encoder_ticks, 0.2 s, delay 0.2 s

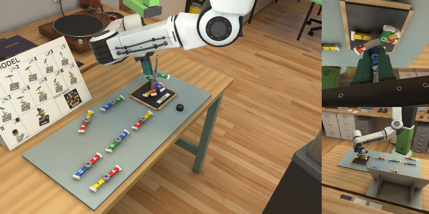R joints -40 63 97 80 -84 -83 102, 757 -106 923, -28 -20 -94, 60 -80 0, 15. Torso joints 562. Base. Camera -176 612 1683, 58 -51 -63, -59 -80 10
1589,2763,3152,2960,1094,1100,3213,15,562,0,0,2048

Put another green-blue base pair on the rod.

1596,2740,3168,2921,1108,1127,3240,34,563,0,0,2048
